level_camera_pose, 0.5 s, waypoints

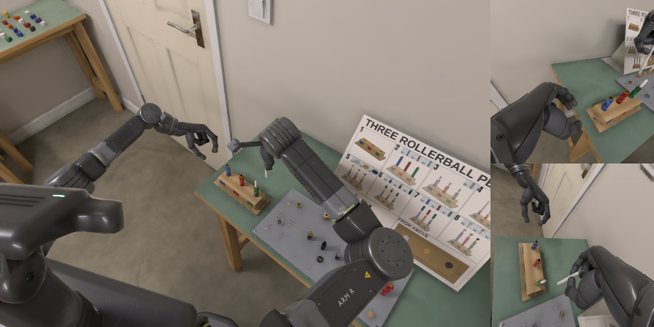R 26 712 547, 1 100 -7, -11 7 99, 0, tips 18 35 106, 19 53 108, 7 44 69, -10 41 60, -22 41 55. L -162 809 672, 43 74 -51, -76 -1 -65, 30, tips 15 -25 124, 23 -69 125, 6 -69 125, -10 -40 66, -21 -39 60. Base. Camera 868, -4 79 61, 100 5 0
R507678387501600493489507599000t500500500i500500500m500500500r500500500l500500500 L459702418543574449424499435030t500500500i500500500m500500500r500500500l500500500 B500500500

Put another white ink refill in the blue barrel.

R478677404501599485489515598000t500502499i501498499 Ll499500500
